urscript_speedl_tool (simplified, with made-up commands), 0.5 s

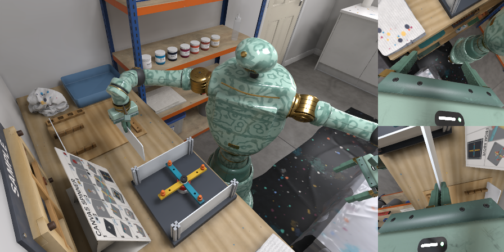R -242 701 716, 0 100 1, -79 1 -61, 4. L 567 660 436, -55 83 8, 13 -1 99, 110. Base. Camera 934, 3 68 73, 100 -4 0

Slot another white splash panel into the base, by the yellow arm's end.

right: speedl(in_tool([0.234, 0.062, -0.006, -0.01, 0.00, 0.00]), a=5)
right: rq_move(255)
left: speedl(in_tool([0.000, 0.000, 0.000, 0.00, 0.00, 0.00]), a=5)
left: rq_move(0)
set_base([0.000, 0.000, 0.000])
